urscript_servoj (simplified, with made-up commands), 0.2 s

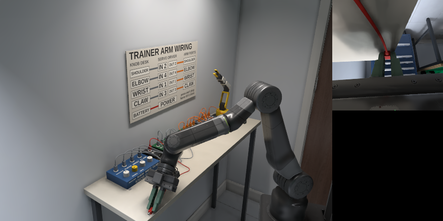R joints -33 33 73 44 49 110, 545 394 836, 12 70 -71, -98 17 0, 11. Torso joints 220. Base. Camera 247 1079 1463, 32 -89 -34, -94 -33 -1
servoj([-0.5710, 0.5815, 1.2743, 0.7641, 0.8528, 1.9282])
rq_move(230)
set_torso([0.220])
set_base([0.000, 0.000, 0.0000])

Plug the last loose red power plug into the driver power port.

servoj([-0.5713, 0.5644, 1.2726, 0.7414, 0.8662, 1.9374])
rq_move(255)
